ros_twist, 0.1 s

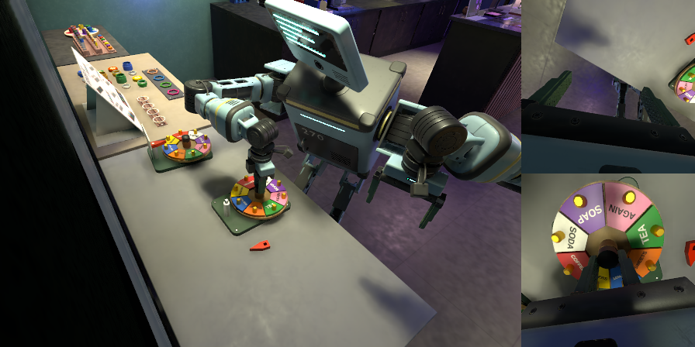R 434 -68 82, -1 -1 -100, 52 85 -1, 32. L 458 328 265, 0 0 -100, 0 -100 0, 110. Base. Camera 1009 329 740, -62 -43 -65, -60 80 5

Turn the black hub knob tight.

right_twist: {linear: {x: -0.002, y: 0.003, z: 0.000}, angular: {x: -0.01, y: 0.01, z: -2.09}}
right_gripper: {position: 0.020}
left_twist: {linear: {x: 0.000, y: 0.000, z: 0.000}, angular: {x: 0.00, y: 0.00, z: 0.00}}
left_gripper: {position: 0.110}
cmd_vel: {linear: {x: 0.000, y: 0.000}, angular: {z: 0.00}}
